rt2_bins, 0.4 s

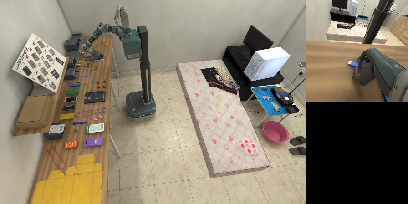R 375 -399 -4, -27 -30 -92, -82 56 6, 3, tips 18 34 105, 18 60 108, 7 44 64, -10 41 58, -22 41 52. Base. Camera 195 1417 1305, -16 -58 -80, -96 27 -1

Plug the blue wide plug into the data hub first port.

0 120 112 128 129 130 128 255 128 128 128 128 128 128 128 129 128 128 128 128 128 129 127 128 128 128
